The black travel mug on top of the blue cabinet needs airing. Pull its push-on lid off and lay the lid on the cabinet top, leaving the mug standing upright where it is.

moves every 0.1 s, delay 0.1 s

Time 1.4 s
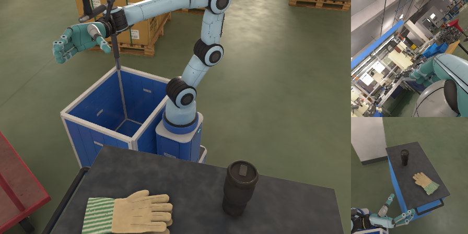C543 R433601433527507404405487472114t518487647i525624648m505625649r485625645l467623622e542602546

hold
R503500498502499503500t500503501i500496501m500496500r500496500l500497501
R509500494504498506500t500505501i500495501m500495500r500495500l500497502
R516500489507495512500i500495501m500495500r500495500
R523500484509493517500t500504501i500498500m500499500r500496500l500499501
R528501480510492520500t500508502i500496501m500498500l500497501
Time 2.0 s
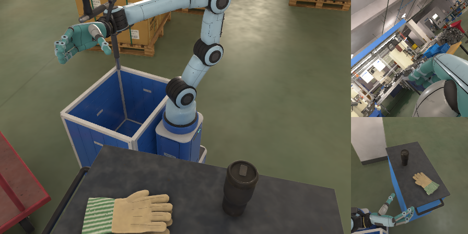C543 R435601432529511405406483470110t518492648i525619650m505620649r485620645l466620624e542602547

R532502478511491522500t500501500i500500499l500501500
R534501477511490522500t500503500i500499500l500499500
R535501476510489523500t500509501i500496501m500497500
R536502476509489523500t500498499i500500499m500499500l500503499
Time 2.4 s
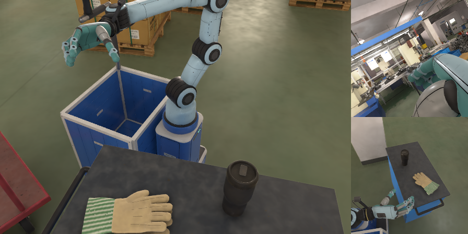C543 R444602425533528410415468459104t518496649i525617649m505618649r485618645l466619624e541602550

R537502475508488523500t500501500i500498500m500498500l500501500
R538502475508488523500t500493498i500503499m500501500l500499501
R539503475507487523500
R539503475506487524500m500501500
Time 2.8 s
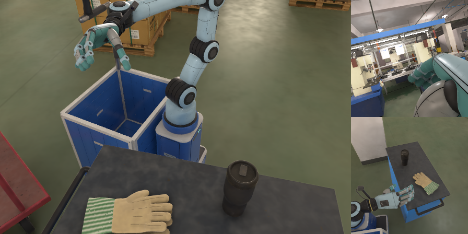C543 R455603418534545417430453446101t518497649i525615649m505617649r485618645l466620624e537602553

R540503475505487524500t500499500
R540504475505487524500
R540504475504487523500
R540504475504487523500
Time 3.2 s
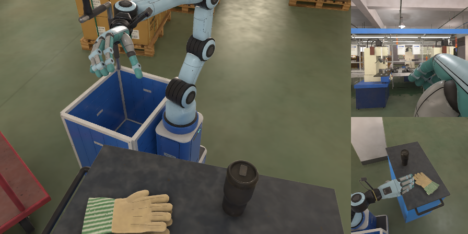C543 R467605411531559425452442434105t518494648i525617649m505618649r485618645l467618625e532601555

R541505475503487523500
R541505475502487523500
R541506475502486523500
R541506475501486523500
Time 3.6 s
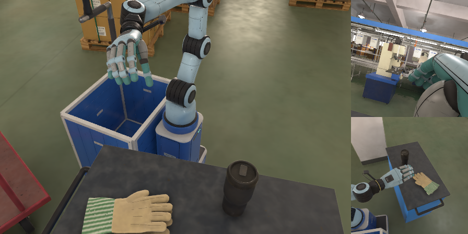C543 R479607403525569432476436427105t518494648i525617649m505618649r485618645l467618625e526600556

R541507476501486523500
R541507477501486523500
R541508477501486523500
R540509476501486523500
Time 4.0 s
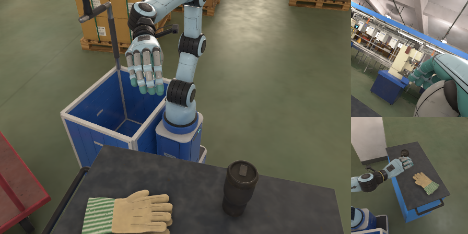C543 R491609396516575436503435424105t518494648i525617649m505618649r485618645l467618625e519599554

R540509477500485523500
R540511477500485523500
R540511477500485523500
R541513477500485522500
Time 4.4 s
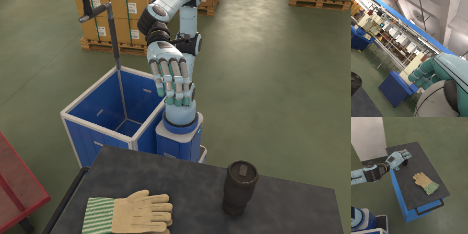C543 R503612389506579439530440426105t518494648i525617649m505618649r485618645l467618625e514598549

R540513477500485522500
R540514478500484522500
R540515478500484522500
R540517478501484522500
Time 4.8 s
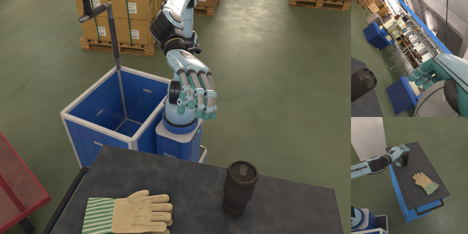C543 R514616382497580440555451432105t518494648i525617649m505618649r485618645l467618625e510596542

R540518478501484521500
R540519478502483521500
R540520478502483521500
R538519479502484520500
